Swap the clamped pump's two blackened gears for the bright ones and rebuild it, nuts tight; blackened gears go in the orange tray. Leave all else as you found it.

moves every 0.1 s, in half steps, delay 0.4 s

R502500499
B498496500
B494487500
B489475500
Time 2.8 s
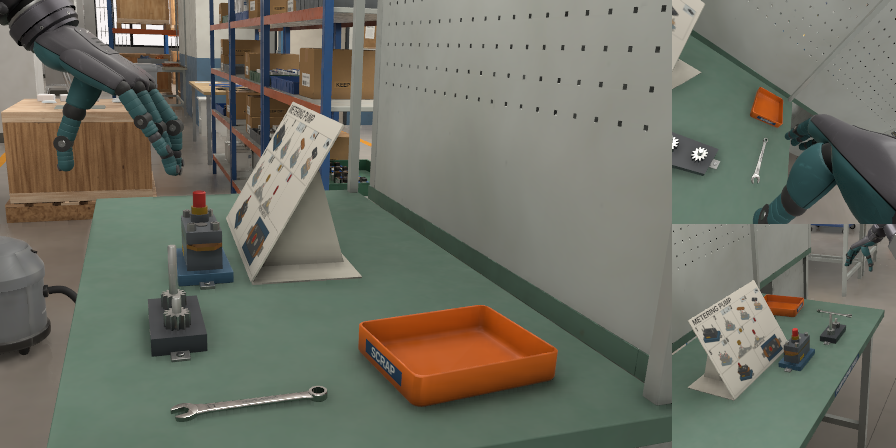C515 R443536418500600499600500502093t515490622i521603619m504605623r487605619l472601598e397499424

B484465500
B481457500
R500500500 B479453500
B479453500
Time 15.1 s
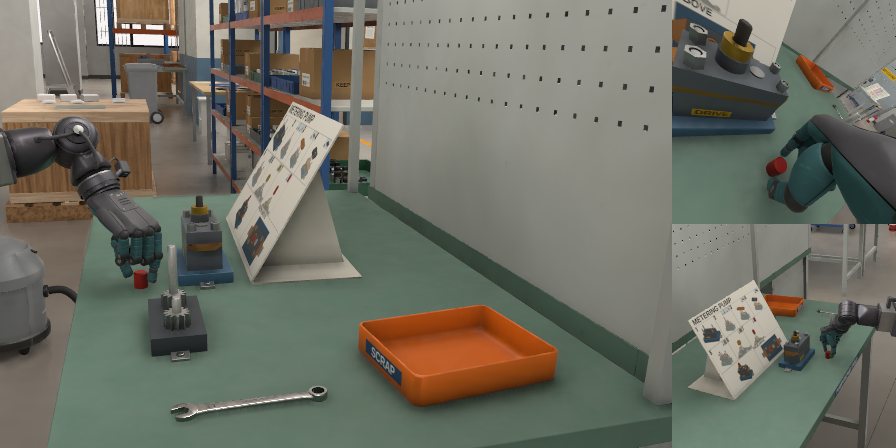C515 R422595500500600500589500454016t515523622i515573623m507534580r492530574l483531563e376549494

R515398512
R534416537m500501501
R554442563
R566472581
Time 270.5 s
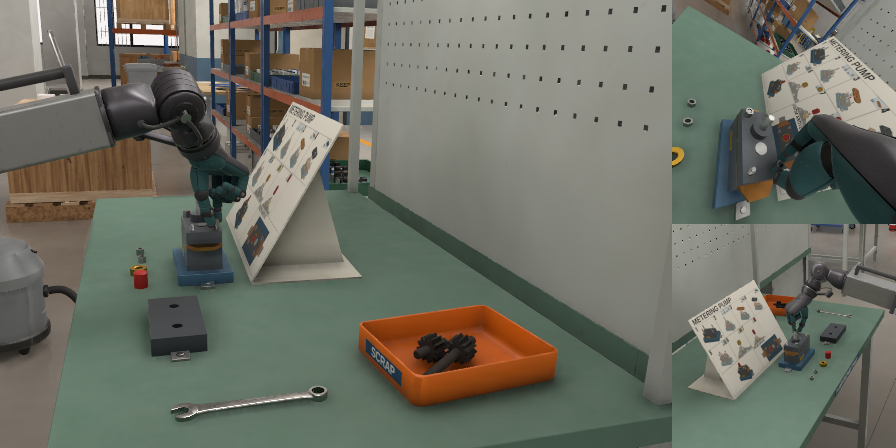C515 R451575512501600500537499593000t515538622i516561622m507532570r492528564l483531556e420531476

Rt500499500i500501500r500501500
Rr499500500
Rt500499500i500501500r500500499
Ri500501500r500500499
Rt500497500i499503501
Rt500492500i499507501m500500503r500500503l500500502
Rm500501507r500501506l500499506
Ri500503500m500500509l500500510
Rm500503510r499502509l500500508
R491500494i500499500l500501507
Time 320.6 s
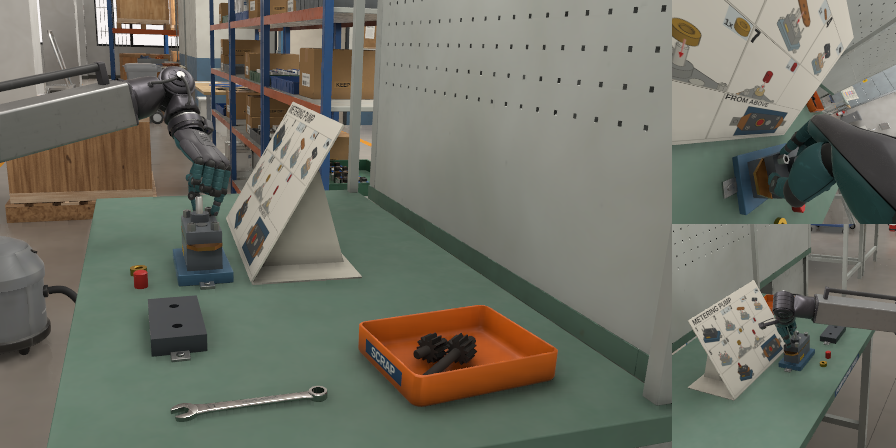C515 R441577535486597479582499443011t516529622i516572623m506536587r491531578l482532570e406532541

R466500542t507509499
R451500502t502504499
R463498462t501501500
R501500447i499499500
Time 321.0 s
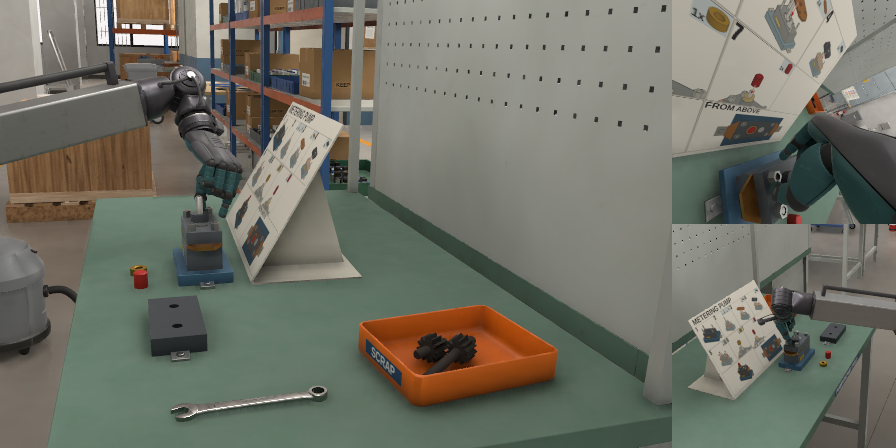C515 R448576534485597479582500443016t509521623i515567623m506536587r491531578l482532570e413532540

R535500455t500499500i499495499
R552500494
R541500533
R502500549
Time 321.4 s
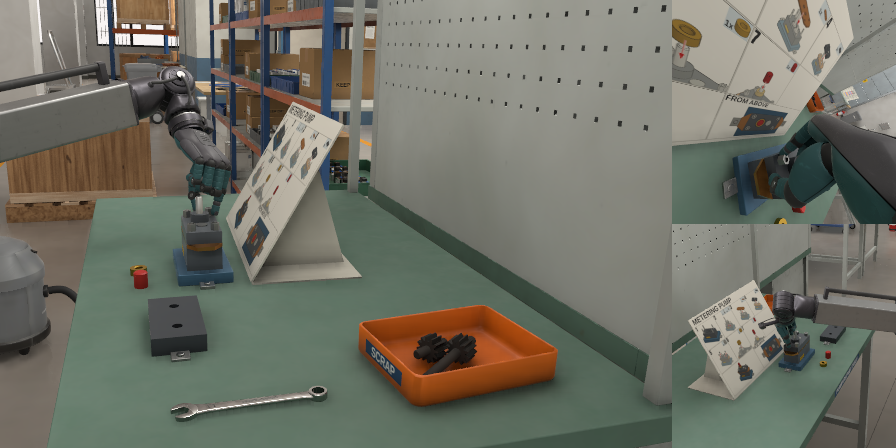C515 R442577536486597479582499443010t515529622i516572623m506536587r491531578l482532570e406532541

R464500540t506509499
R451498502t502504500
R462498465t500501500
R501500447i499499500
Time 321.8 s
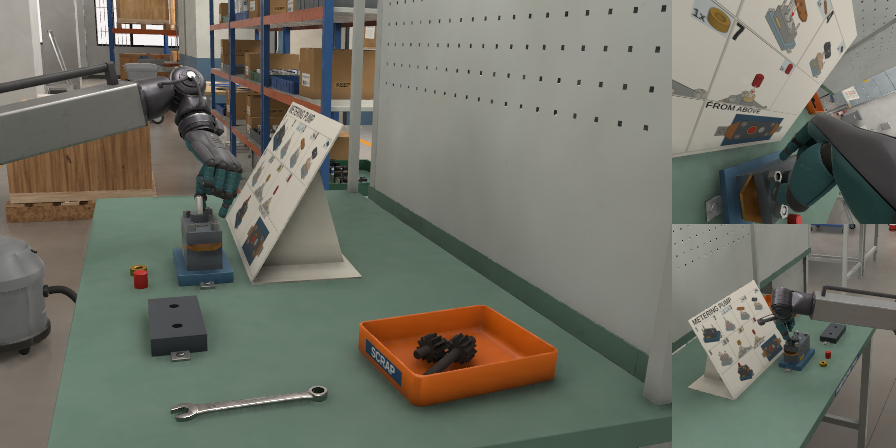C515 R448577534485597479582500443016t510521623i515566622m506536587r491531578l482532570e413532541

R535498455i500494500
R552500494
R541500533i500499500
R502500549
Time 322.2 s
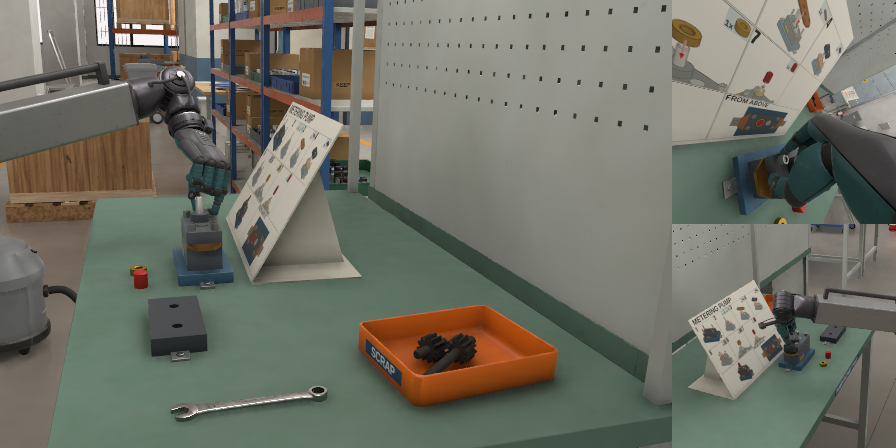C515 R442577536486597479582499443011t516529622i515572623m506536587r491531578l482532570e406532542

R466500542t507508499
R451500502
R459498467t501501500
R474500464i499499500
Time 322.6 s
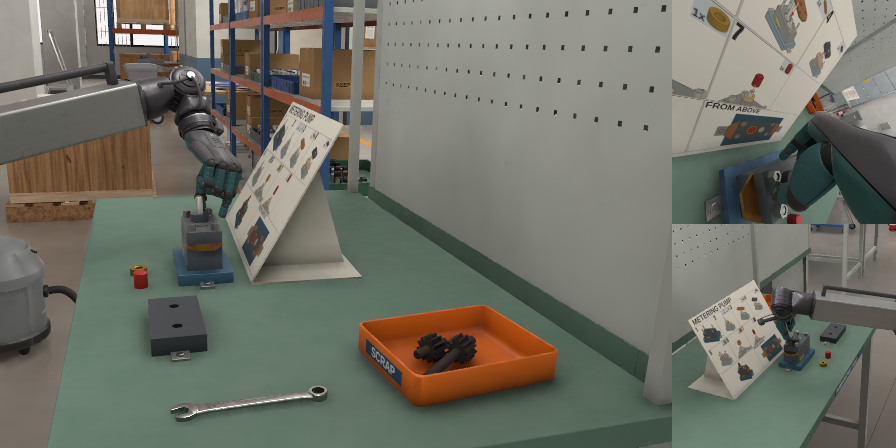C515 R448577532485597479582500443015t509522623i515567623m506536587r491531578l482532570e413532540

Ri499494499
Rt499500500i499495499
Ri499494499
R503500493i499493499
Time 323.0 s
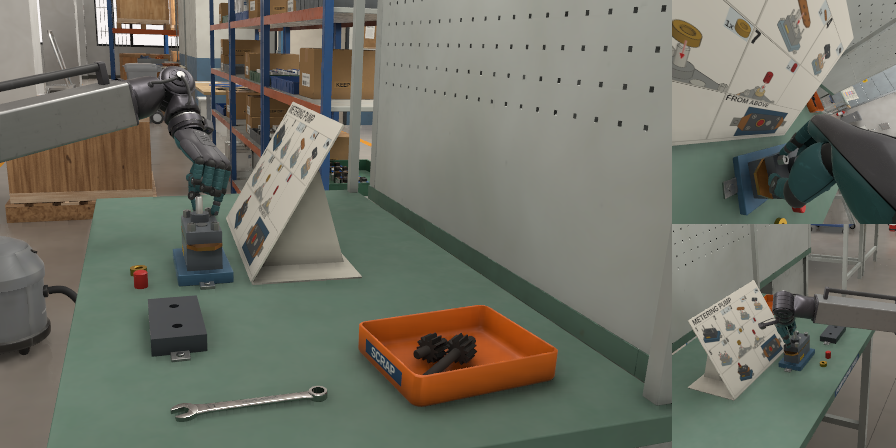C515 R441577536486597479582499443011t516529622i516573623m506536587r491531578l482532570e406532542

R523500477i500492499
R546500467i500493499
R553500493
R540500531i499502500
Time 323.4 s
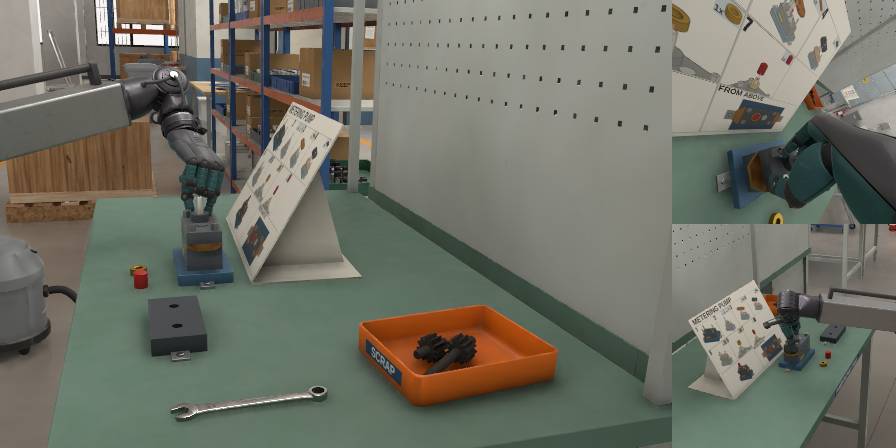C515 R440577534486597479582499443011t515528622i515571623m506536587r491531578l482532570e404532540

R502500549i499503501
R467498544t510507499i499503501
R452498503t504503499
R462498465t501501500i500501500
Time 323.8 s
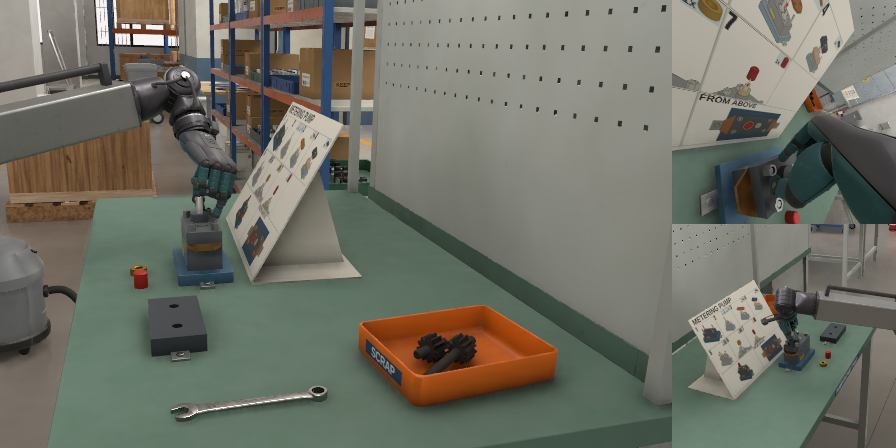C515 R447577531485597479582500442010t511526622i516563622m506536587r491531578l482532570e411532538

R501500447
R536500457i500494499
R552500494i500498500
R540500531
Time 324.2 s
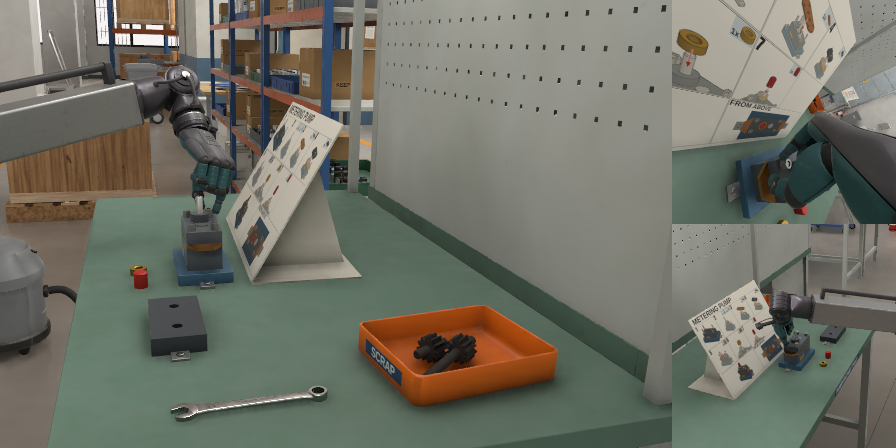C515 R443576538486597479582499443010t516528622i515569623m506536587r491531578l482532570e407532544

R502500547i500501500
R467500541t506508499
R450500504
R462498465t500501500
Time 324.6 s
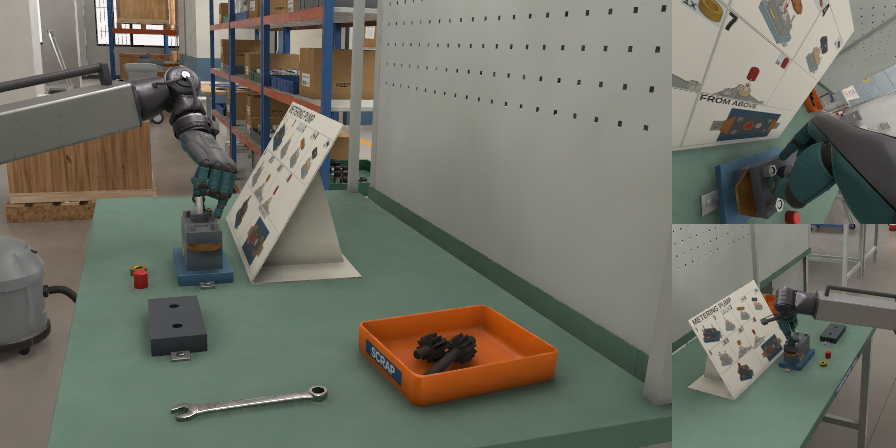C515 R447576531485597479582500442012t512524623i515566623m506536587r491531578l482532570e411532538

R501498447
R535500455i499494499
R552500494i500498500
R541500533
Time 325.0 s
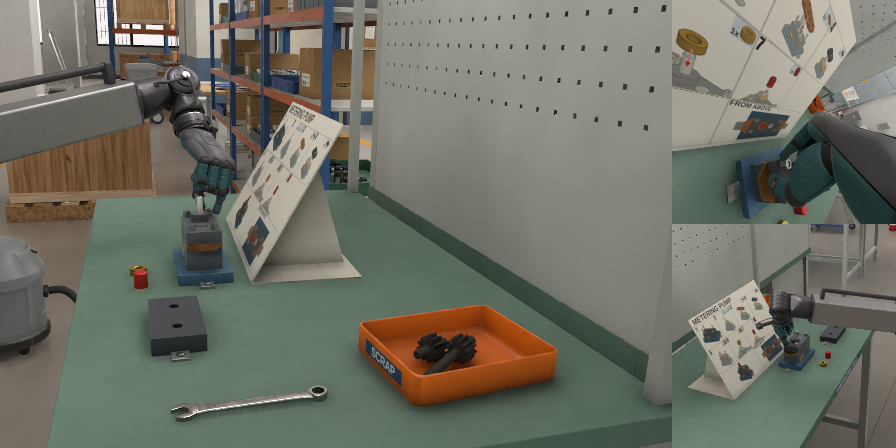C515 R443577538486597479582499443009t515528622i516569623m506536587r491531578l482532570e407532544

R502500549
R466500539t508508498
R451500502t503503499
R462498465t501501500
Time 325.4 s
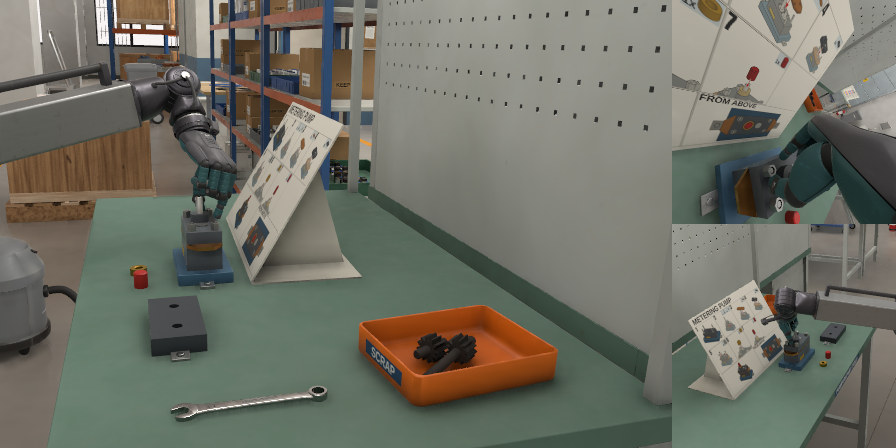C515 R447577531485597479582500442012t512525623i515566623m506536587r491531578l482532570e411532538

R501498447i499499500
R535498455t499499500i499494499
R552500494i500498500
R541502533
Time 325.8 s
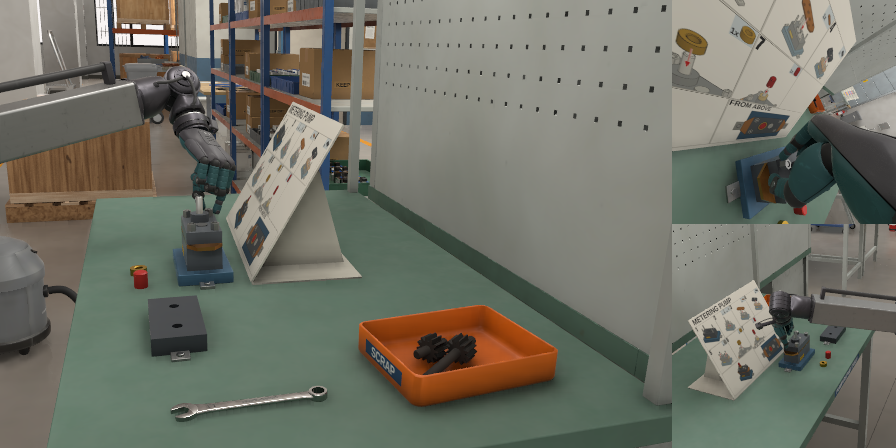C515 R443577538486597479582499443009t516529622i516568623m506536587r491531578l482532570e407532544

R502500549i500501500
R464500540t507509499
R451500502t502504500
R462498465t501501500
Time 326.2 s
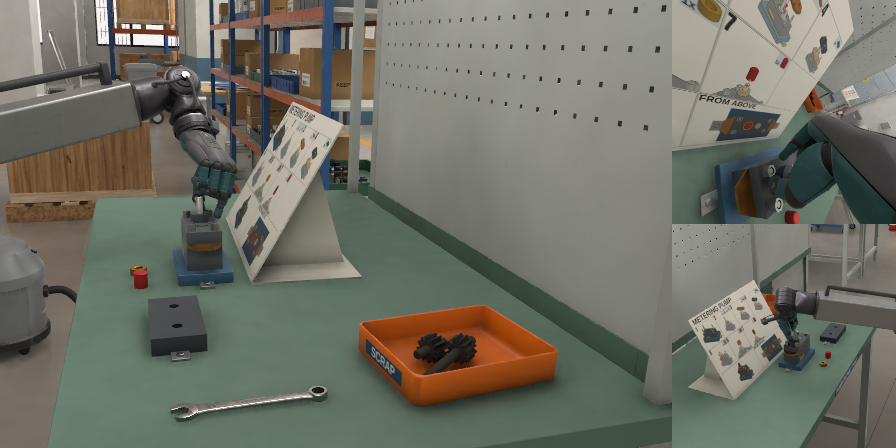C515 R447576531485597479582500442012t512524622i515566623m506536587r491531578l482532570e411532538

R501498447t499500500
R535500455i499494499
R552500494i500498500
R541500533
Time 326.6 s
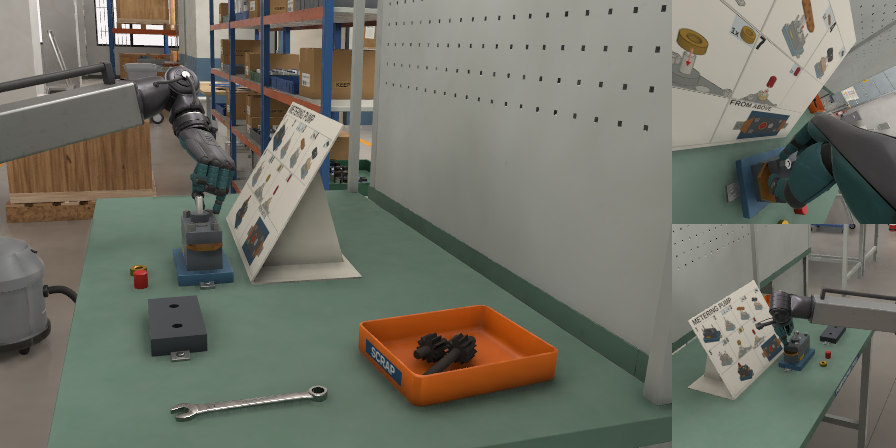C515 R443577538486597479582499443009t516529622i516569623m506536587r491531578l482532570e407532544

R501500548
R466500542t508508499
R452500503
R464498464t501501500
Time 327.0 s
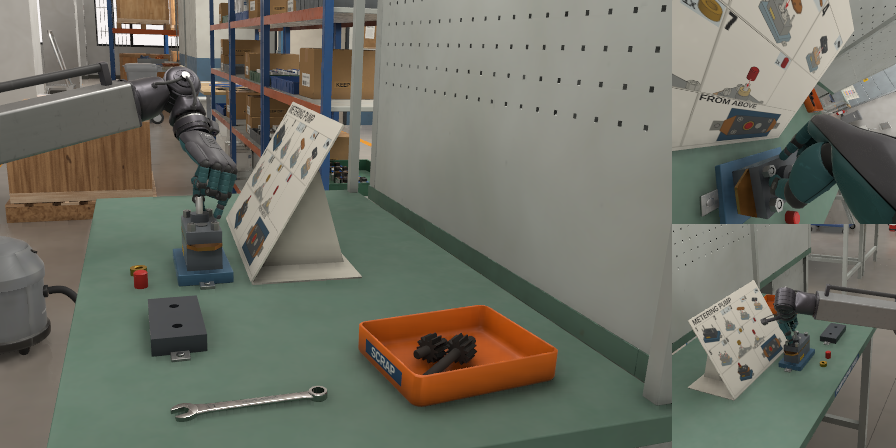C515 R446577530486597479582500442009t514528622i515567623m506536587r491531578l482532570e411532538

R499498445
R533500452
R550500493
R541500533
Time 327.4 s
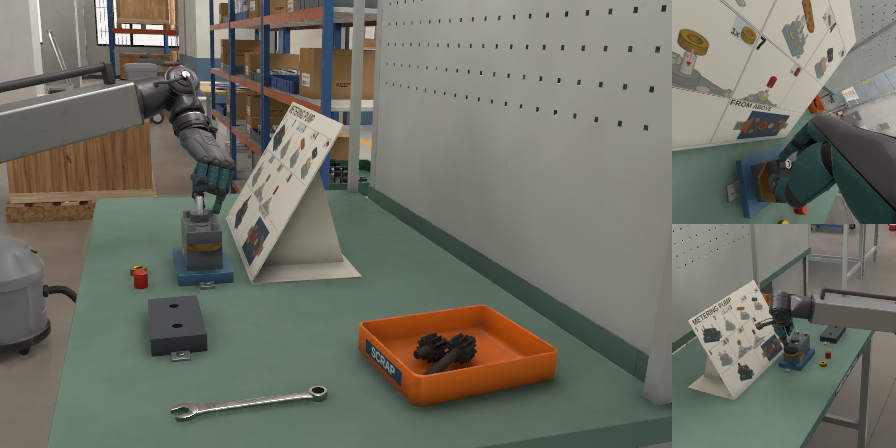C515 R443577538486597479582499443009t516528622i516567623m506536587r491531578l482532570e407532544

R502500549
R466500542t508509499
R452500503t502503499
R464498464
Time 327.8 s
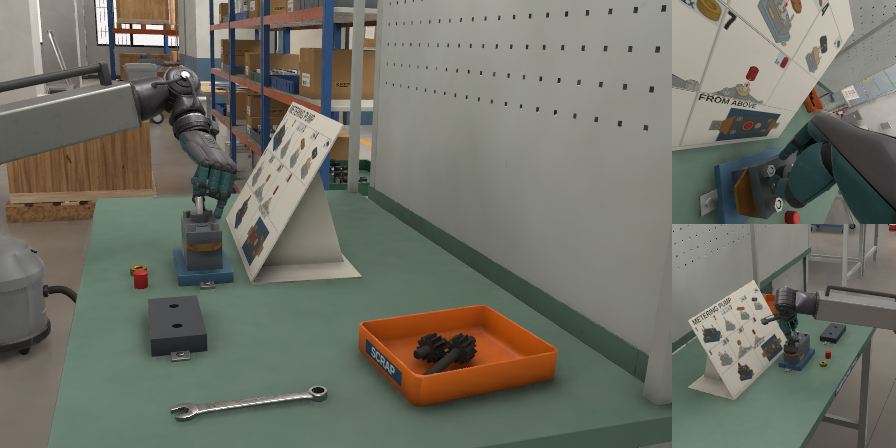C515 R447576531485597479582500442012t512525623i515567623m506536587r491531578l482532570e411532538

R501500447t499499500
R535498455i499494499
R552500494i500499500
R541500533
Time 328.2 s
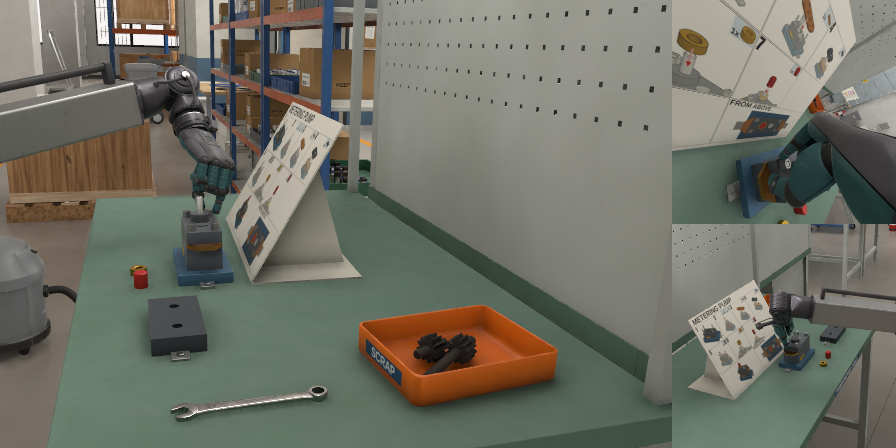C515 R443577538486597479582499443009t516529622i516569623m506536587r491531578l482532570e407532544

R502500549
R464500540t508509499
R451500502t502504499
R462498465t501501500
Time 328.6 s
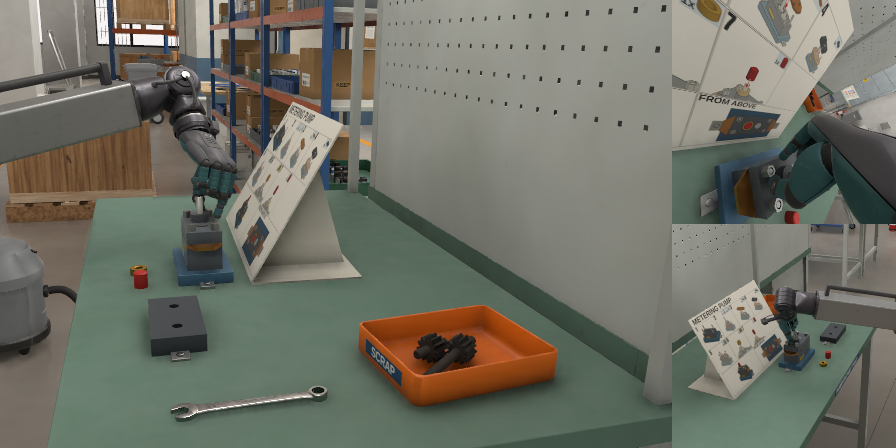C515 R446576530486597479582500442009t514527622i515566623m506536587r491531578l482532570e411532538

R501498447t499500500
R536498457i499494499
R552500494
R546502529
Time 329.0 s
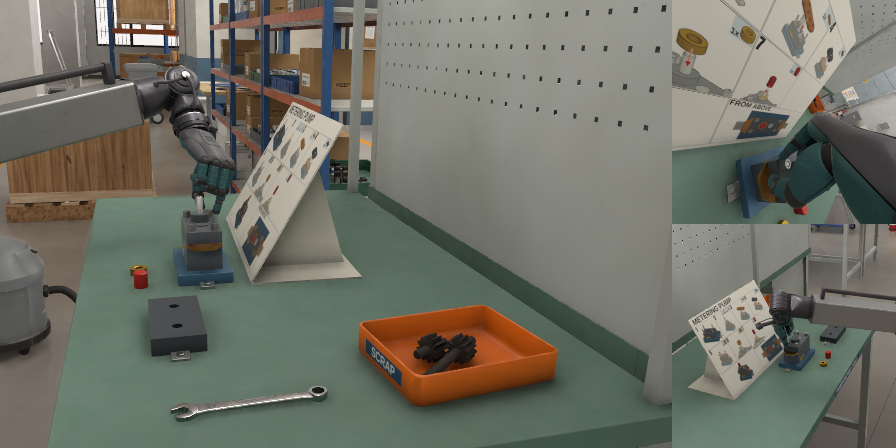C515 R443577538486597479582499443010t516528622i516569623m506536587r491531578l482532570e407532544

R527500530i500501500
Rt509510499
R504500499t504508499
Rt501502499
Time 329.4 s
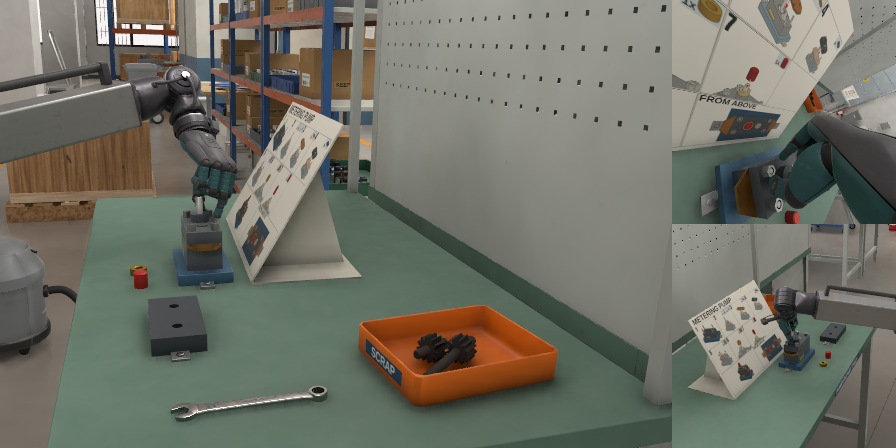C515 R447576531485597479582500442012t512525622i515566623m506536587r491531578l482532570e411532538

R498498501500498500500t499500500
R487496509500484500500t499498500
R474494512500470500500
R471498500500458500500
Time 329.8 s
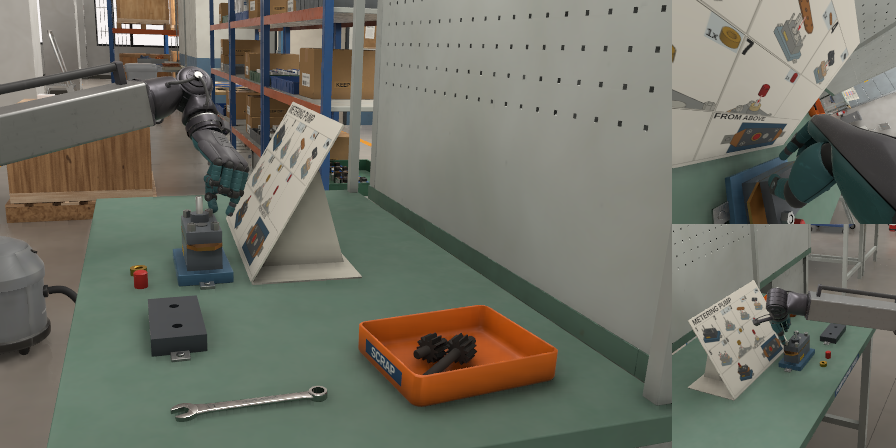C515 R450577535486597479582500442008t516529622i515567622m506536587r491531578l482532570e414532542

R476502482500452500500
R486504483500452500500
R494504492502458499500
R501502497502476499500
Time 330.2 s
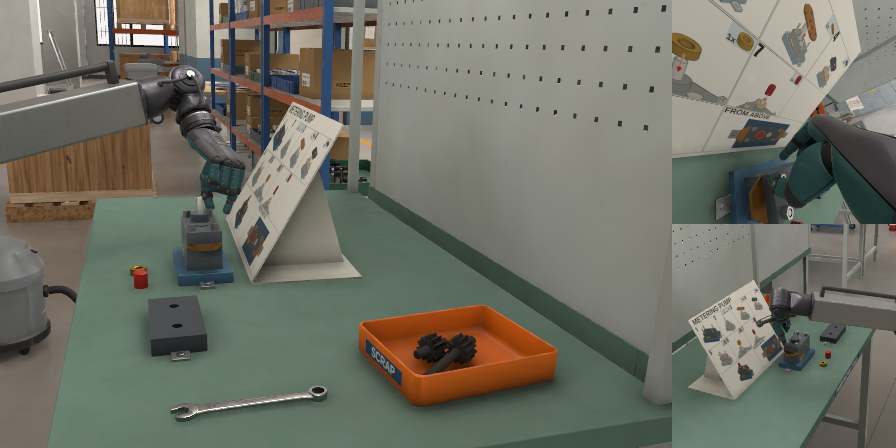C515 R449576537487597478586500449008t515529622i515567622m506536587r491531578l482532570e409532541

hold
hold
R502500499500500500500
hold
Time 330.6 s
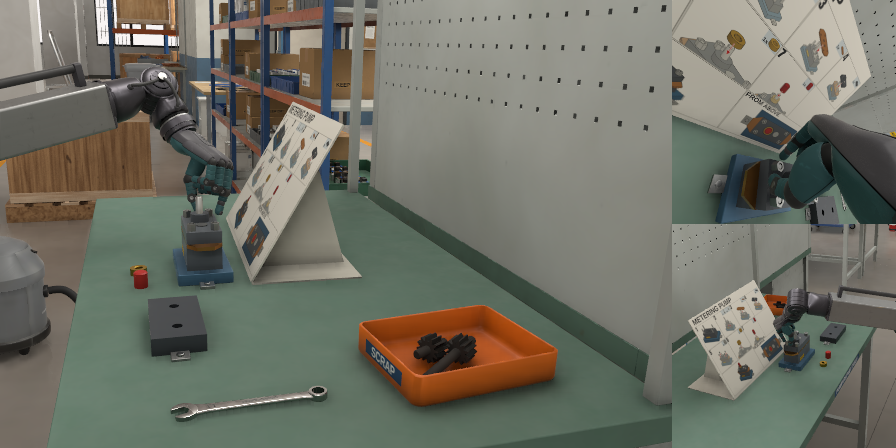C515 R444576535496596474598499480009t515528622i515567622m506536587r491531578l482532570e400533532

Rt500501500i500503500
Rt500505500i500499500
Ri500499500
Ri500499500
Rt500504500i500499500
hold
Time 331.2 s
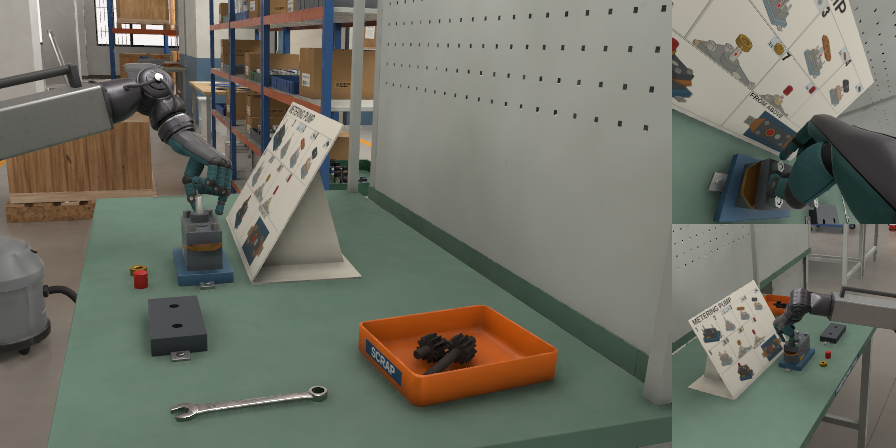C515 R444577535498597474599499487009t515528622i515567622m506536587r491531578l482532570e399533531

Rt500503500
Rt500503500i500499500
Rt500504500i500499500
Rt500499500
R502502496i500498500
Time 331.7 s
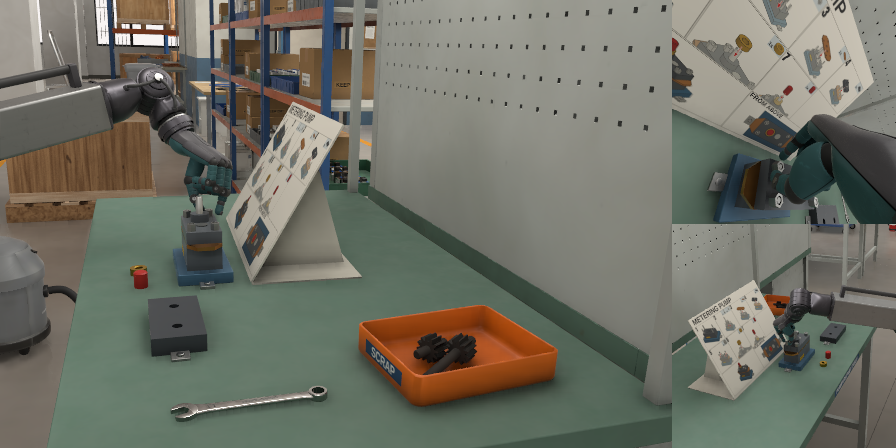C515 R444577535498597474599499487002t515534622i515566623m506536587r491531578l482532570e399533531

hold
Ri500498500
Ri500496499
Ri501495499
hold
Ri499506501
Rt502512496i501495499m500499498r500500498l501500499
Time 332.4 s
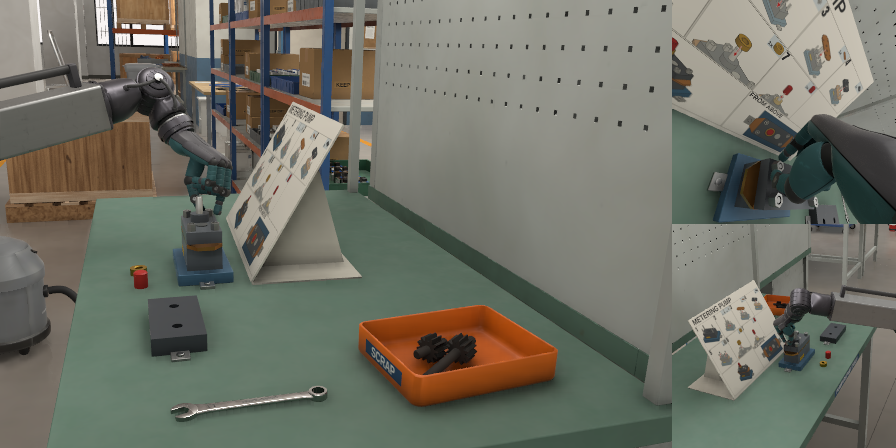C515 R444577535498597474599499487000t515534622i516562622m506536587r491531578l482532570e399533531

Rt503523490i503482494m500498496r501499496l501499497
Rt504530485i505471489m500498496l502499496
Rt504528485m500498496r500499496l502499496
Rt503521490i502482494m500498496r500499496l502500496
Rt503518492i502486495m500498496r500499496l501499496
Rt504520491i503484495m500499496r500499496l501499496
Rt504523489i503480493m500499496r500499496l500499496
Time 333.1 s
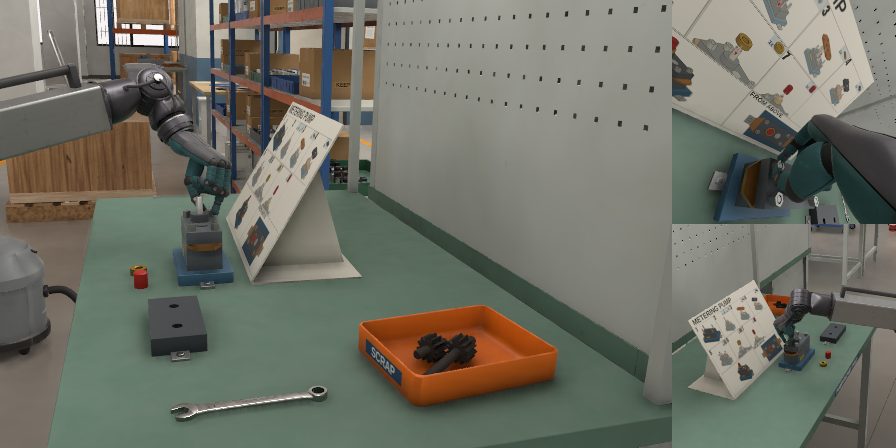C515 R444577535498597474599499487000t515537621i517559622m506535583r492530575l483531567e399533530

Rt505525487i504477491m500499496r500499496
Rt505528485i505474489m500499496r500499496
R503500498501502502500m501499496r500499496l500501499
R503500498501514502500t505525487i504478491m501499496r500500496l500501499
R503500498500528500500t505527486i504477491m500500497r500500496l500501499
R504500499500534500500t505525487i504478492m500500497l500501499
R504500499500536500500t506527486i504477491m500501498r500500497
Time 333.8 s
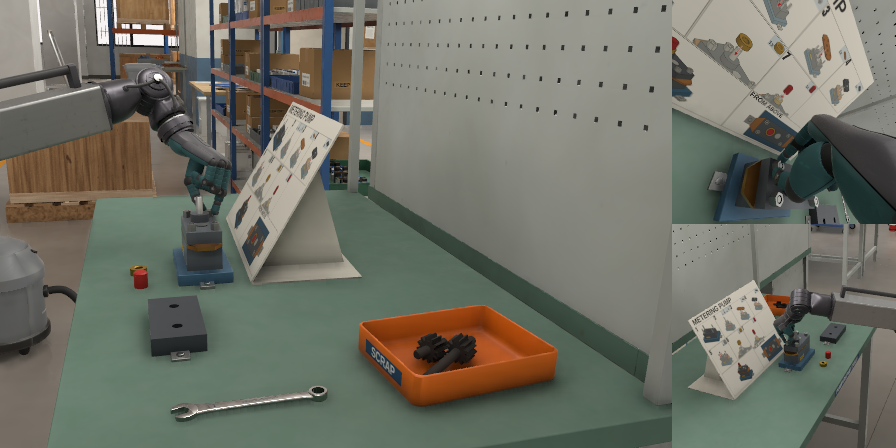C515 R444577535498597474599499487000t515537621i516559622m506532576r492529569l484530559e399533530

R505500497500536500500t508528485i505475490m500501498
R505500497500532500500r500501498
R502500496498520501500
R502500496
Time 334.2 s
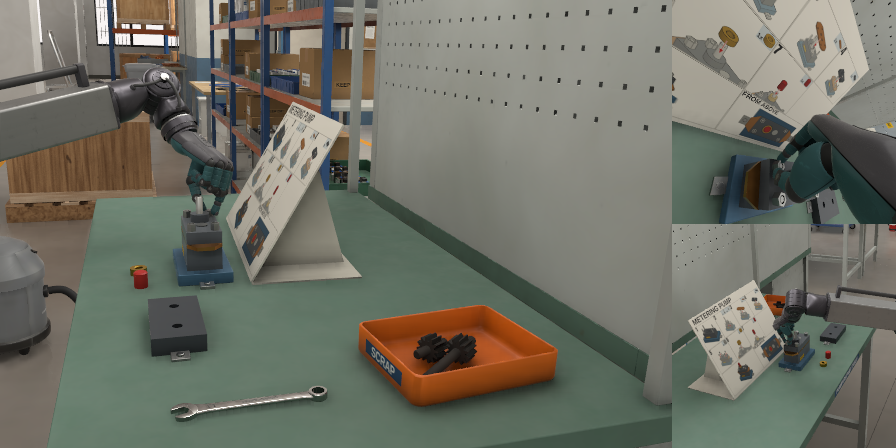C515 R444577535494597475597499474000t514537621i517559622m507532572r492528566l483531557e402533534

Rt510529484
hold
hold
Rt506516494i502487496
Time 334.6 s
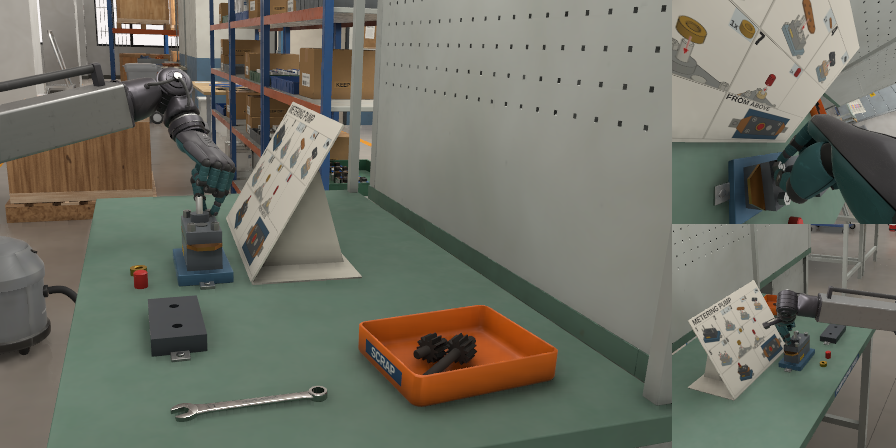C515 R445577535489597477588499452000t511537621i516559622m507532570r492529564l483531556e406533539

Rt500499500i500499500r500499500
Ri500501500r500499500
Rr500500499
Rt501500499i500501500r500501500
hold
Rt500496500i499505501m500500501l500500501
Rt502492500i499508501m500502505r499500503l499501504
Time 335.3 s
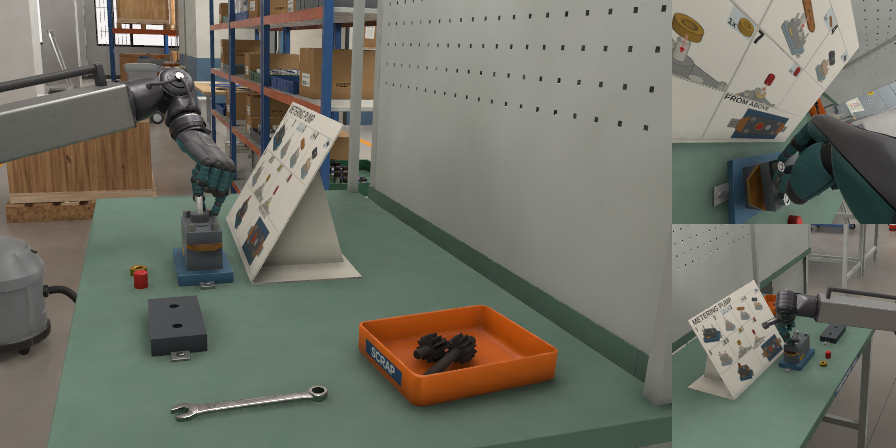C515 R445577535488597477587499451000t511534621i516560622m507533570r492528564l483531557e407533539

Rt503493501m500501510r499499506l500500506
Rt503496501i499503500m500500510r499501510l500500510
Rt502500501i500499500m499502509l500500506
Rm499503505r500502505
Rm499503505r500501503l500500504
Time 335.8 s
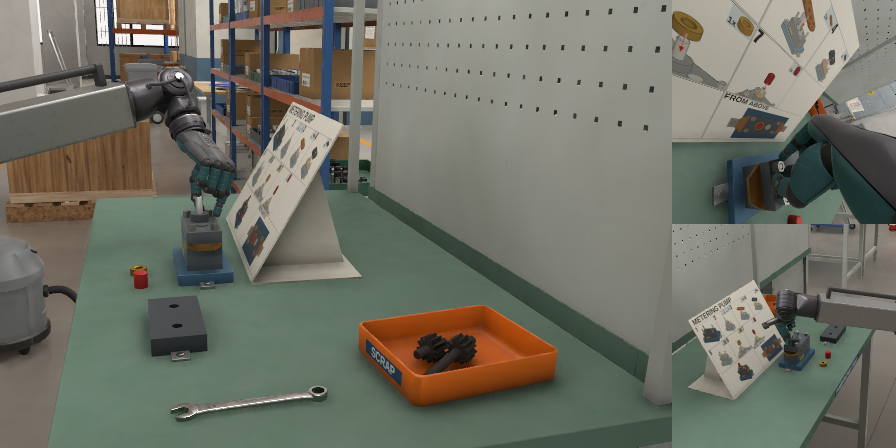C515 R445577535488597477587499451006t512529621i515567623m507533572r492529566l482532559e407533539

R502498499503490501500r500501503l500501505
R500500500503474501500m500500503
R499500498500462500500m500500502
R498500497500458500500
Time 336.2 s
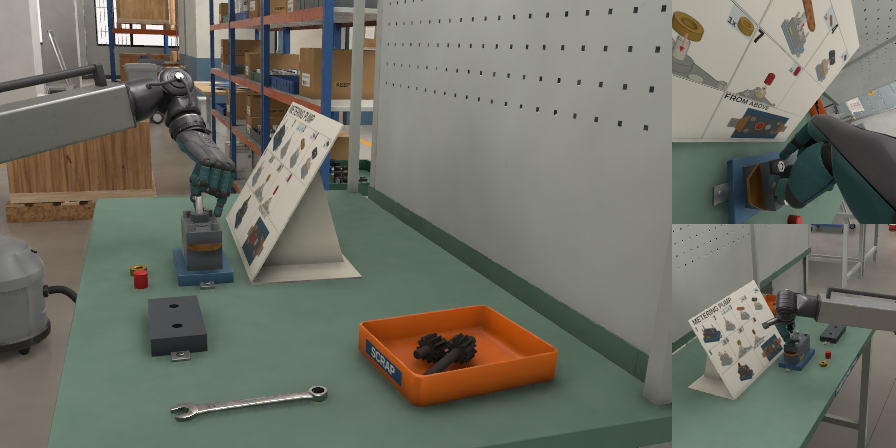C515 R445577535488597477587499451009t514528622i515567623m506536583r492530575l482531566e407533539

R498500497500456500500
R499500496500458500500
R501502497502468499500
R502502496502484499500
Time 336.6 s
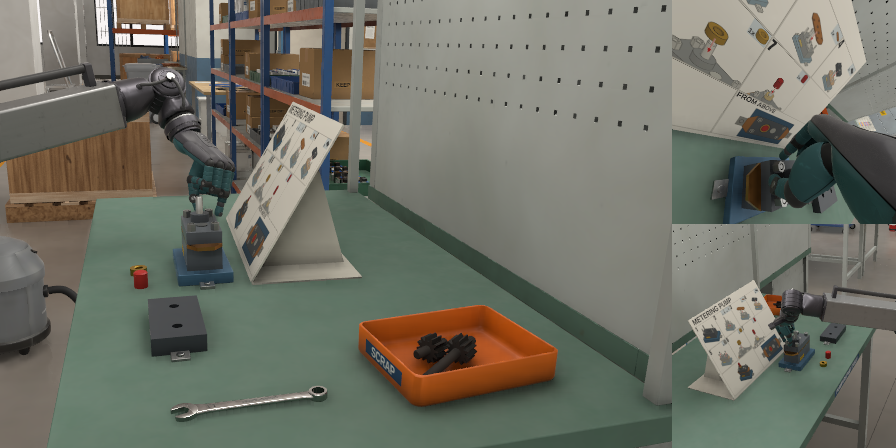C515 R445577535493597475595500470009t515528622i515567623m506536586r492531578l482532570e403533536

hold
Rt499499500
hold
R501502497t500503500i501496499
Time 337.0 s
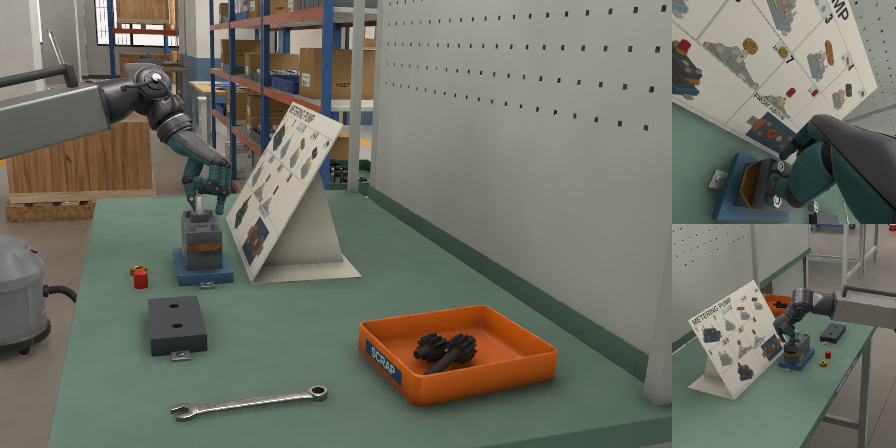C515 R444577535499597474600500495008t515529622i515567623m506536587r492531578l482532570e399533529

Rt500504500i501494499
Rt500504500i500497499
Rt500504500i499502500
Rt500504500
Rt501504500i500503501
Rt501505500i500506501
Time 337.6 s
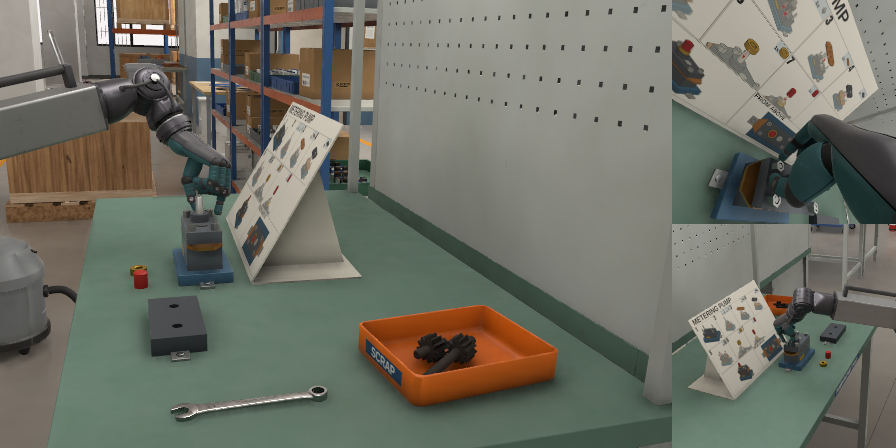C515 R444577535500597475600499496007t515529622i516565622m506536587r492531578l482532570e398533528

Rt501505500
hold
Rt501501500i499500500
Rt502510496i501487498m500499498r500500498l501500499
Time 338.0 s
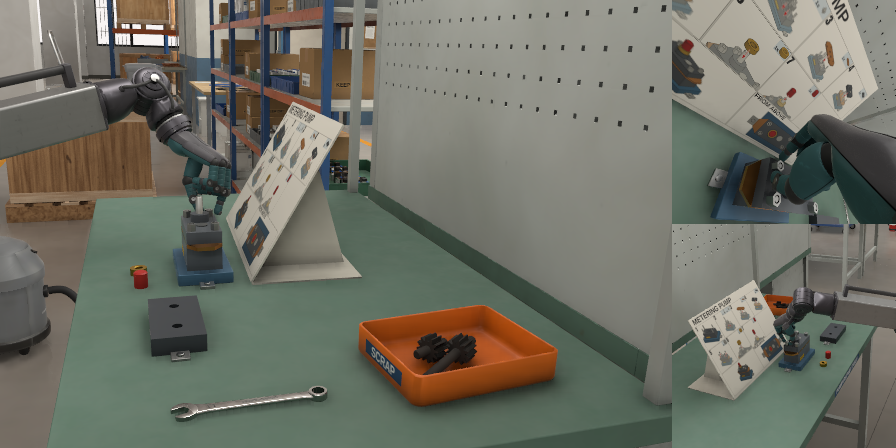C515 R444577534500597475600499496003t514533622i515565622m506536587r492531578l482532570e398533528

Rt504522489i504473493m500498496r500499496l501499497
Rt506534480i507463485m500498496l502499496
Rt506535478i506466484m501498496r500499496l502499496
Rt506536478i506466483m501498496r500499496l502500496
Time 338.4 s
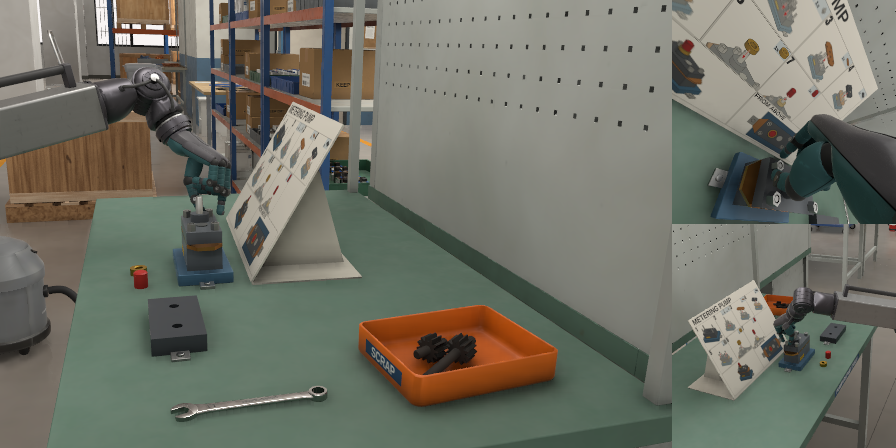C515 R444577535500597474600499496003t514536622i515570623m506536587r492531578l482532570e398533528

Rm500498496r500499496l501499496
Rm500499496r500499496l501499496
Rm500499496r500499496l500499496
Rm500499496r500499496
Rm500499496r500499496l500500498
Rm500499496r500499496l501501498
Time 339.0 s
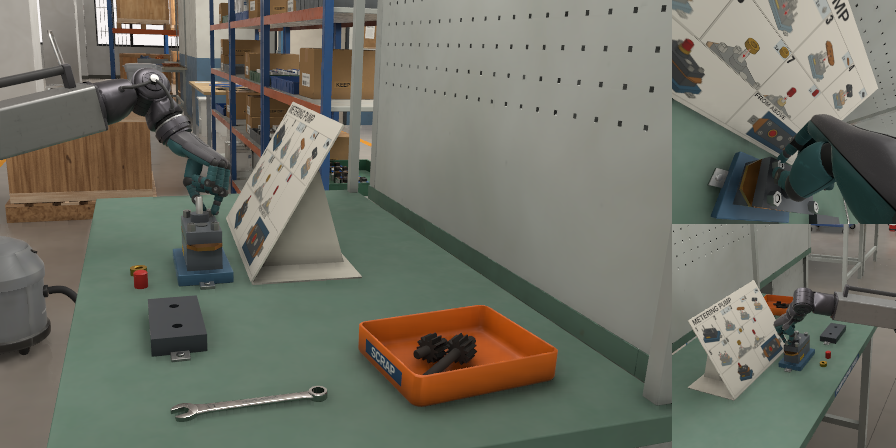C515 R444577534500597474600499496000t514538621i516559622m506534581r492530572l484531563e398533528

R504500499500508500500t507536478m500499496r500500496
R504500499500520500500m500499496l500501499
R504500499500530500500
R506500498500536500500m500500497r500500497l500500499
R506500498500538500500
R506500498500536500500
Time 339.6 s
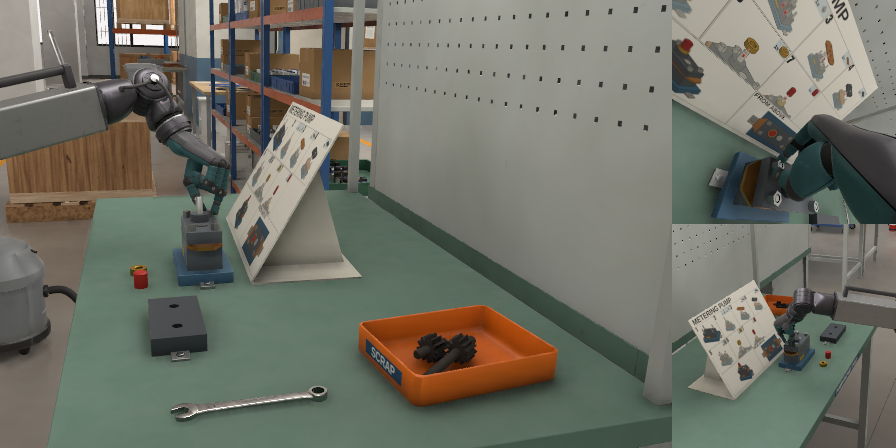C515 R444577534499597474600499494000t514538621i516559622m507532575r492528567l484531558e399533529

R505500497498536501500
R505500497498536501500t512537477i506468484m500500499r500501498
R505500497501538502500
R504500495501536502500
